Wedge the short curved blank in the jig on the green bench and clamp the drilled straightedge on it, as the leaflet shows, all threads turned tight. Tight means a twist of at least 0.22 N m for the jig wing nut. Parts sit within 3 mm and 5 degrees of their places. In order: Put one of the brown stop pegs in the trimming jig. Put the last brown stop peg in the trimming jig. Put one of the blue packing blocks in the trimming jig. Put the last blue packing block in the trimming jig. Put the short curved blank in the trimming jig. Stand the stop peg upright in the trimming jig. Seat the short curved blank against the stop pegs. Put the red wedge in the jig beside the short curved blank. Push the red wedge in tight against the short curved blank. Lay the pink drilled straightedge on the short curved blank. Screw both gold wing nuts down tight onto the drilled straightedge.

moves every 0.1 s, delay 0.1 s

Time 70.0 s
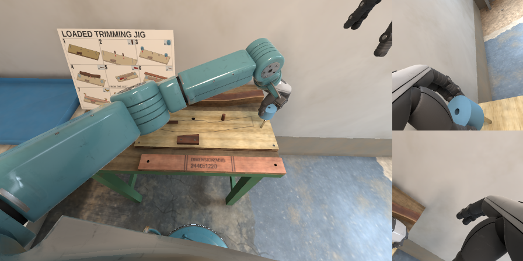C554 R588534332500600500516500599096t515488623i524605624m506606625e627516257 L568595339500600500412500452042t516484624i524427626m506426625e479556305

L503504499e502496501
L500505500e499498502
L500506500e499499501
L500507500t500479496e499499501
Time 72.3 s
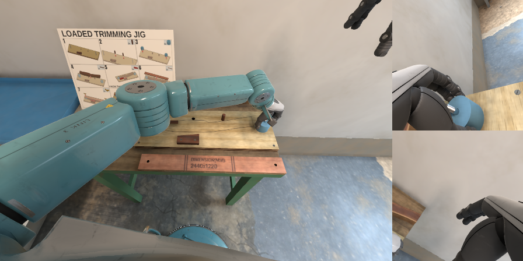C554 R588533332500600500516500599096t515488623i524605624m506606625e627516257 L569613339500600500412500452044t515485624i524426626m506425625e479556304

Lt500501500i500498500m500498500
Lt500502500i500497500m500497500
Lt500506500i500491500m500493500
Lt500509500i500489500m500490500
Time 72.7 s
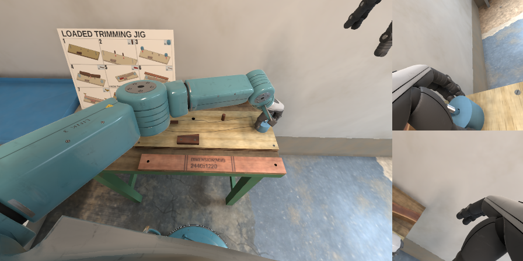C554 R588533332500600500516500599096t515488623i524605624m506606625e627516257 L569613339500600500412500452050t515488624i524423626m506422625e479556304

Lt500505500
Li499496500
L500498500
L500490500
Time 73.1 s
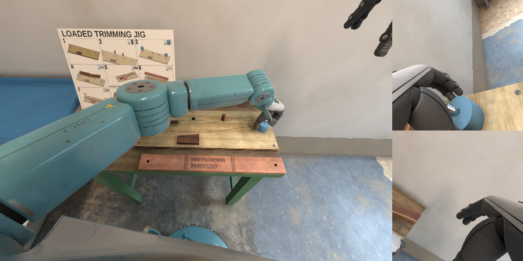C554 R588533332500600500516500599096t515488623i524605624m506606625e627516257 L569613339500600500412500452065t515494624i524414626m506413625e479556304

L500480500
L500471500
L500467500
L500470500
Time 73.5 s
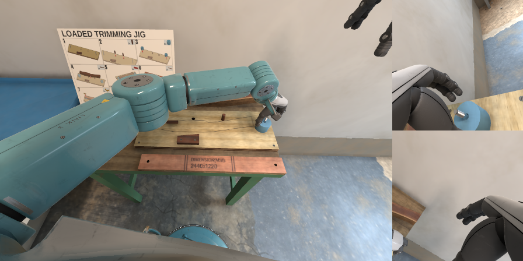C554 R588533332500600500516500599096t515488623i524605624m506606625e627516257 L569603339501600500412501452065t515494624i524413626m506413625e478551306

L500477500
L500488500
L500497500
hold
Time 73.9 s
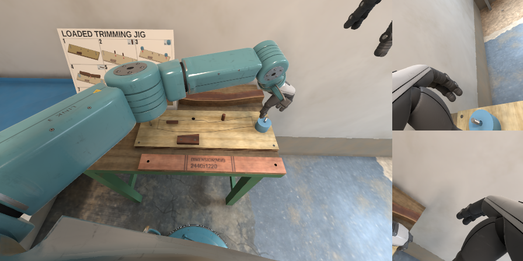C554 R588533332500600500516500599096t515488623i524605624m506606625e627516257 L569595339500600500412500452065t515494624i524413626m506413625e478548307

hold
L500500500 B499502502
B496512512
B490526526
B484537538
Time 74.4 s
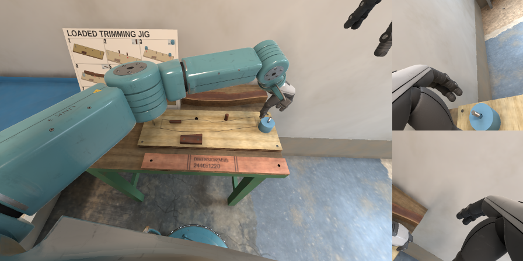C554 R588534332499600500516500599096t515488623i524605624m506606625e626516257 L569596339500600500412500452065t515494624i524413626m506413625e477548307

B483540541
B486535535
B491521522
hold
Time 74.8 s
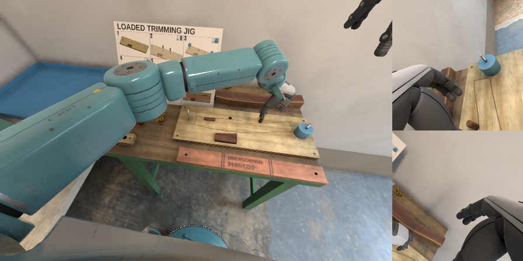C554 R588533332501600500516500599096t515488623i524605624m506606625e628516257 L569595339501600500412501452065t515494624i524413626m506413625e479548307

hold
hold
hold
hold
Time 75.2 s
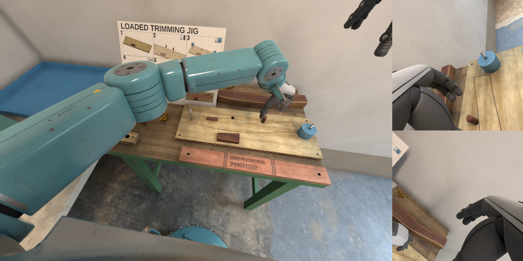C554 R588533332500600500516500599096t515488623i524605624m506606625e627516257 L569595339500600500412500452065t515494624i524413626m506413625e478548307

hold
hold
L489496501500499500500t500504500i500495500m500495500e487495507
L476493503500498500500e473494512
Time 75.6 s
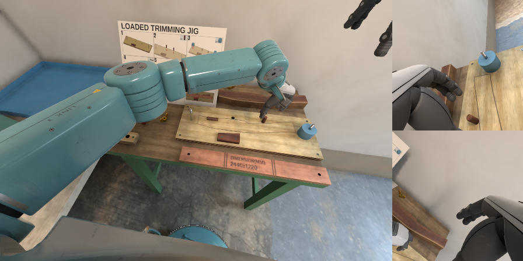C554 R588533332500600500516500599096t515488623i524605624m506606625e627516257 L568595339500600500412500452067t515495624i524412626m506412625e476547308

L462495505500497500500e459497515
L452498505500496500500e450501514
L447501506500496500500e448502512
L447502506499496500500e448502507
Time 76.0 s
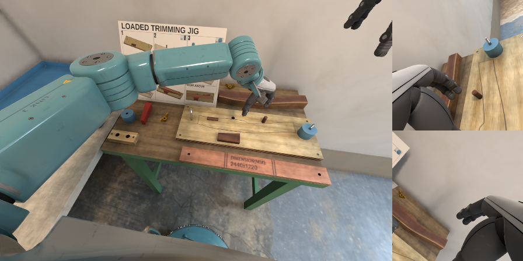C554 R588533332500600500516500599096t515488623i524605624m506606625e627516257 L549593341501600501415501447074t515497624i524409626m507409625e456547314

L447503506499496501500
L447503506499495501500
L447504506499495500500
L447505506500496500500
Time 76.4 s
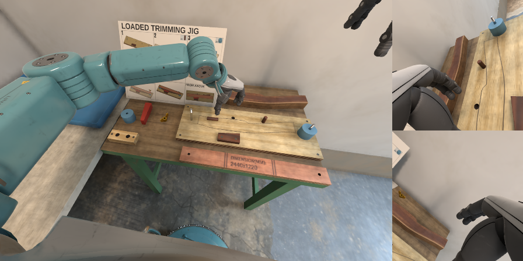C554 R588533332500600500516500599096t515488623i524605624m506606625e627516257 L526595343501600500419501442074t515497624i524409626m507409625e435549313

L447505506500496501500e453499490
L447505506500496501500e455497487
L447505506500496500500e456498484
L447506506499496500500e458499481
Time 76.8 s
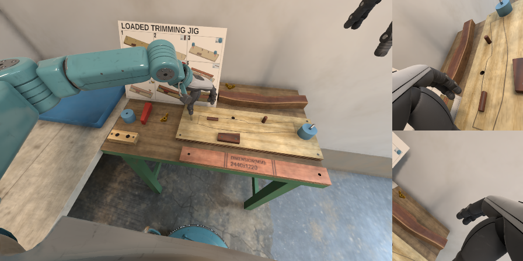C554 R588533332500600500516500599096t515488623i524605624m506606625e627516257 L504597346501600501422501437074t515497624i524409626m506409625e415548308

L448506506499495501500e461499479
L448506506500495501500e463498477
L448507506500496500500e465497476
L447507506500496500500
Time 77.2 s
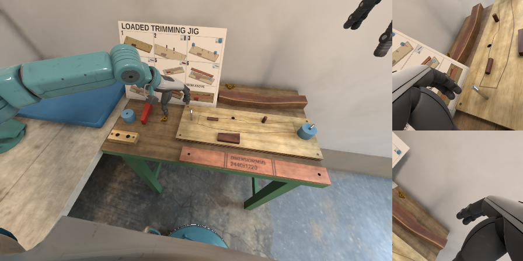C554 R588534332500600500516500599096t515488623i524605624m506606625e627516257 L481600348501600500427501432074t515497624i524409626m506409625e399548298

L447507506500496501500
L447507506500496501500
L448508506499495500500
L448509506499495500500
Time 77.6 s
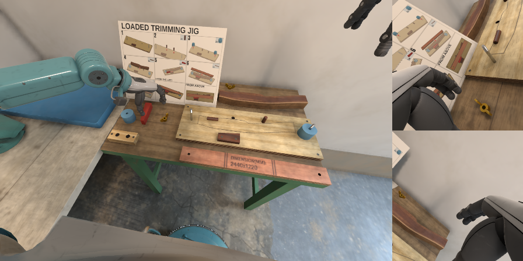C554 R588533332500600500516500599096t515488623i524605624m506606625e627516257 L459603350500600500431500427074t515497624i524409626m506409625e387547286

L448510506500496500500
L450510506500496500500
L460510504500497501500
L471509503500498501500
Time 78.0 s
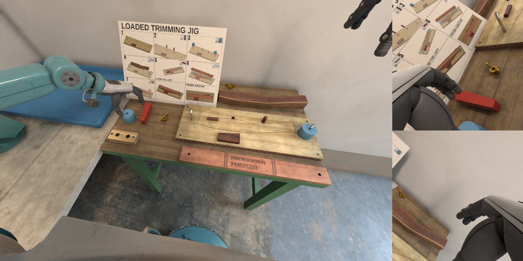C554 R588533332500600500516500599096t515488623i524605624m506606625e627516257 L439607352500600500435500424074t515497624i524409626m506409625e381546277

L485506502
L495502501500499500500
hold
hold
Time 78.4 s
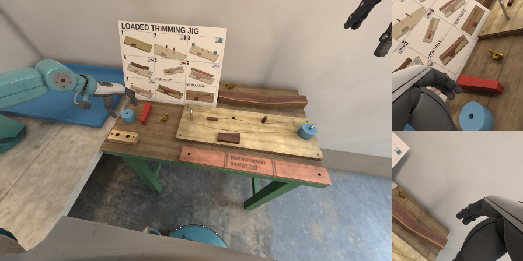C554 R588533332500600500516500599096t515488623i524605624m506606625e627516257 L435608353500600500437500423074t515497624i524409626m506409625e380546276

hold
hold
L501500500
hold
L501500500
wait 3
L500507500t500495500i500504500m500505500
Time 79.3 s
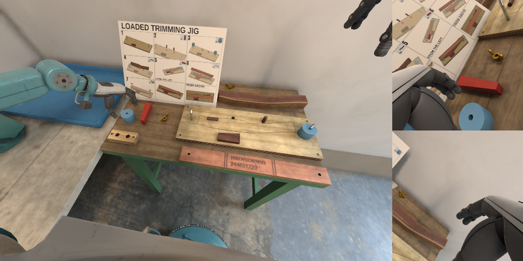C554 R588533332500600500516500599096t515488623i524605624m506606625e627516257 L435608353500600500437500423074t515497624i524409626m506409625e380546276

L499513500
L499517500t500495500m500505500
L499517501t500495500i500504500m500505500
L500515500m500505500e502501503
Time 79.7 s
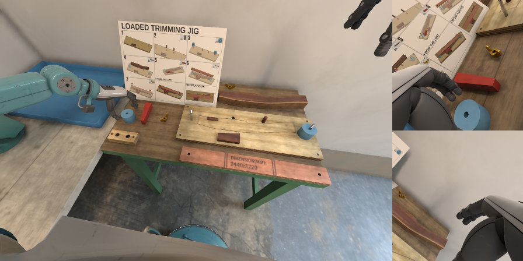C554 R588533332500600500516500599096t515488623i524605624m506606625e627516257 L435614353500600500436500423064t515492624i524412626m506414625e381548277

L500511500t500496500i500504500m500505500
L500506500t500496500i500504500m500505500
Lt500496500i500504500m500505500
Lt500496500i500504500m500505500
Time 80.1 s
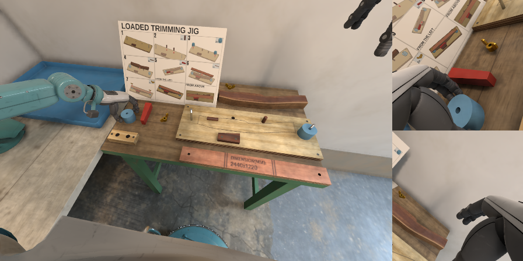C554 R588533332500600500516500599096t515488623i524605624m506606625e627516257 L435618353500600500437500423053t515488624i523418626m506420625e381548278

Lt500496500i500505500m500505500
Lt500496500i500505500m500505500
Lt500501500i500505500m500500499
Li500506500m500499500
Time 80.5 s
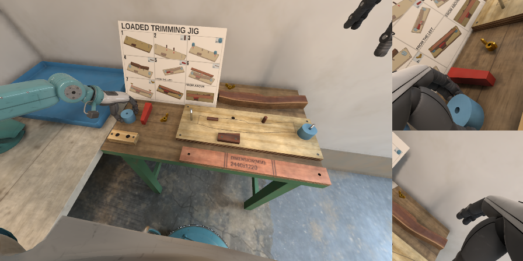C554 R588533332500600500516500599096t515488623i524605624m506606625e627516257 L435618353500600500437500423046t515485625i523423626m506425626e381548278

Lt500499500i500501500m500501500
Lt501491499i500503499m500505499
Lt501482497i500506498m500508498
Lt502478496i499509498m500509497
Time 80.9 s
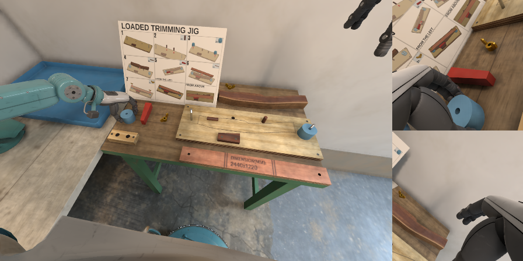C554 R588533332500600500516500599096t515488623i524605624m506606625e627516257 L435618353500600500437500423044t515485624i524425625m506425625e381548278

Lt501480496
R500501501t500502501i500494501m500497500 L501498500t501480496i499511498m500511497
R498508507t500508501i500489501m500492500 L503489500
R496517514t500512501i500486500m500488500 L509479500
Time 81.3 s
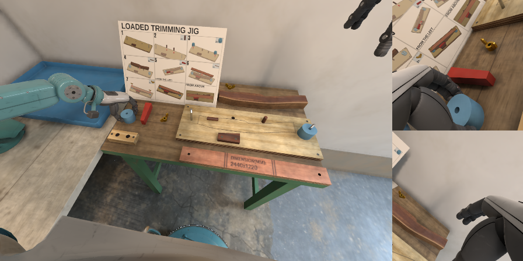C554 R588534332500600500516500599096t515489623i524601625m506604625e627516257 L435617353500600500437500423042t515483624i524426625m507426625e381547278

R494529521t500513501i500490500m500488500 L522473500
R493537526m500495500 L535472499
R493542528m500495500 L544474498
R492543527m500499500 L547477498
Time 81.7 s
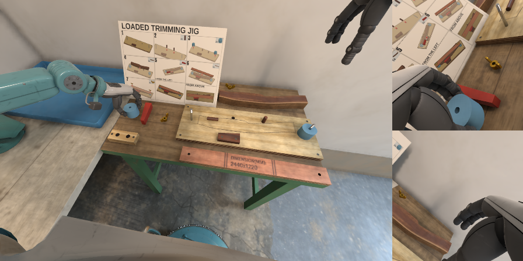C554 R586547342500600500516500599072t515504626i524589625m506593625e624522264 L446606352500600500437500423042t515483624i524426625m507426625e384546282

R492544527t500502500i500495500m500493499e491515516 L549481498
R493544527t500500499i501500500m500498500e490516516 L549483497
R493543526t500505500i500498500m500497500e489517516 L550485497e525498527
R493544525t500500499i500503500m500501501e487518516 L550486498e528497527
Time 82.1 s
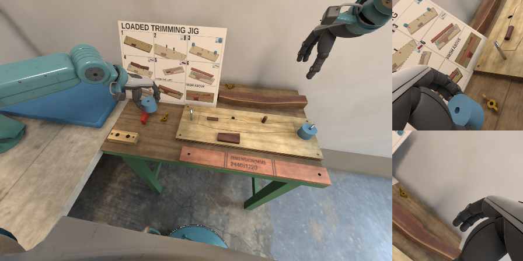C554 R582565353500600499516501599068t515505625i524587626m506588625e620529271 L467598351500600500437500423042t515483624i524426625m507426625e393546293

R493544525i500502500m500501500e486518516 L550489498e532499527
R493544525 L548492497e533501525
R493545525t500499500 L539498498
R493544524 L528502499
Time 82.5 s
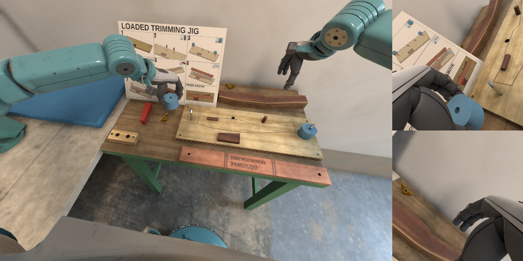C554 R579584364500600499516501599069t515505624i524589626m506589625e613537278 L487594350500600500436500423042t515483624i524426625m507426625e406546303

R493544522 L514502499
R494543521 L505501499
R496537516
R497528509 L500500500
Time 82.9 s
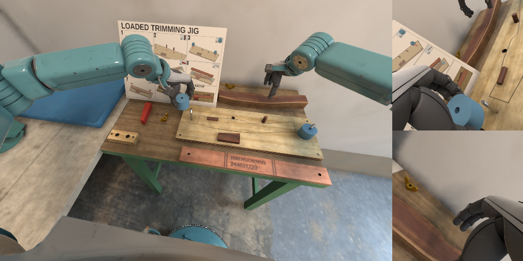C554 R576603373500600499516501599070t515504624i524589626m506589625e603546284 L493595350500600500437500423042t515483624i524426625m507426625e409547305

R499515504 Lt502480496
hold
hold
hold
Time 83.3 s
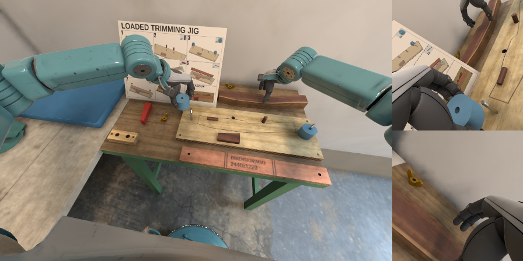C554 R576608375500600500516500599070t515504624i524589626m506589625e602549284 L493595350500600500436500423042t516483624i524426625m507426625e409547305

hold
L507500498
L514500496
L518500495
L516500495
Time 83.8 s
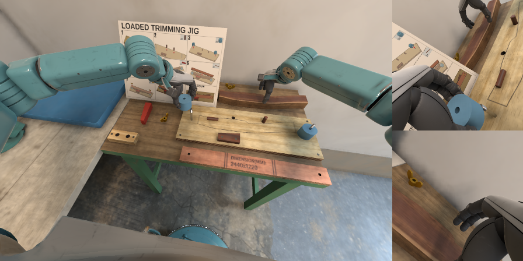C554 R576608375500600500516500599070t515504624i524589626m506589625e602548284 L496595349500600500436500423042t516483624i524426625m507426625e412547306

R500500500 L510502497
L504504499
L501505500
L500506500
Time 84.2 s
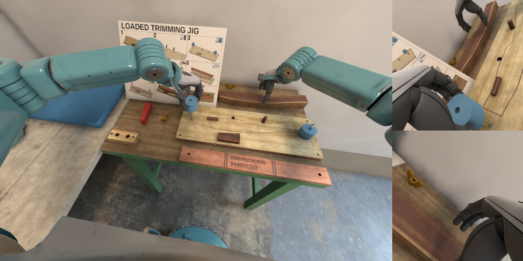C554 R576608375500600500516500599070t515504624i524589626m506589625e602548284 L500596348500600500436500423042t516483624i524426625m507426625e415548307

L500507500
L499508500
L500509500
L500510500
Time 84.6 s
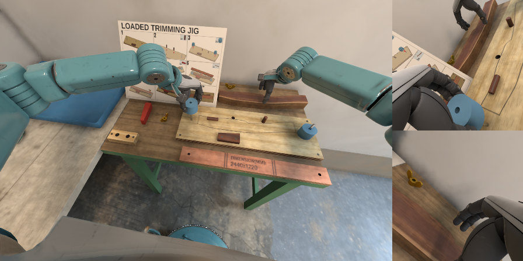C554 R576608375500600500516500599070t515504624i524589626m506589625e602548284 L500599348500600500436500423042t516483624i524426625m507426625e415550307

L500511500
L500511500
L500514500
L500517500e501505499
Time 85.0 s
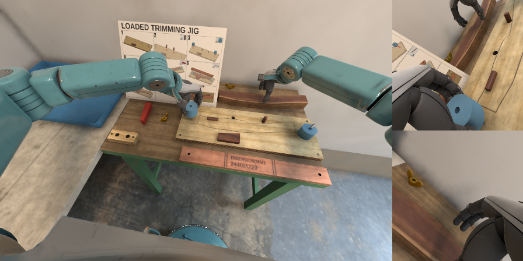C554 R576608375500600500516500599070t515504624i524589626m506589625e602549284 L500604348500600500436500423042t516483624i524426625m507426625e415553307

L500518500
L500516499
L500513499
L500509500
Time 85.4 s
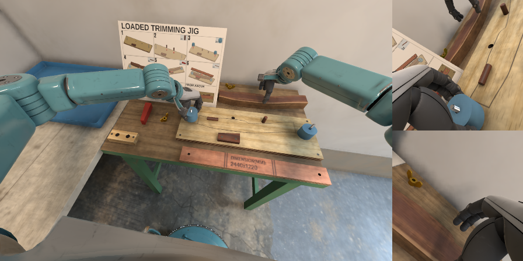C554 R576608375500600500516500599070t515504624i524589626m506589625e602549284 L500611348500600500436500423042t516483624i524426625m507426625e415556306

L500506500
L500503500
hold
hold
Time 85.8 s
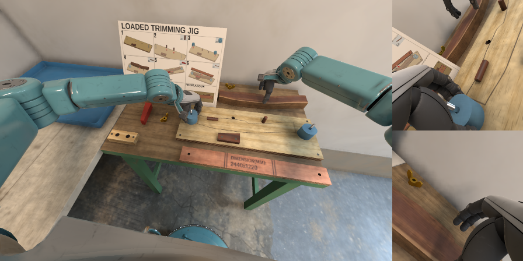C554 R576608375500600500516500599070t515504624i524589626m506589625e602549284 L500613348500600500436500423042t516483624i524426625m507426625e416557306

R500506501 Lt502485498i498508499m500507499
R500513501e496503501 L499499500t501495500i499503500m500503500
R500517501 L496494503500502500500t500501500i500499500m500499500
R499516501 L491490506501506499500t499501500
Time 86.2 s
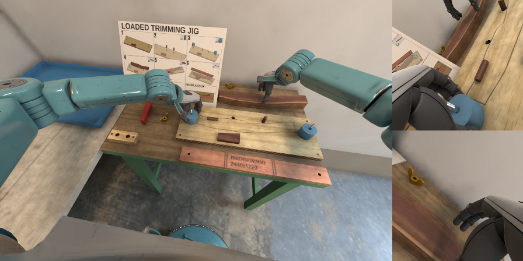C554 R576612375500600500516500599070t515504624i524589626m506589625e600550285 L500613348500600500436500423044t517484624i524425626m507425626e415556306

R499515500 L482491513501512499500t499502500i500499500m500498500
R500512500 L473496518501516499500t499502500i500499500m500497500
L469498519502518498500t500505500i500495500m500493500
R500502500 L469499518502519497500t500509500i500490500m500490500
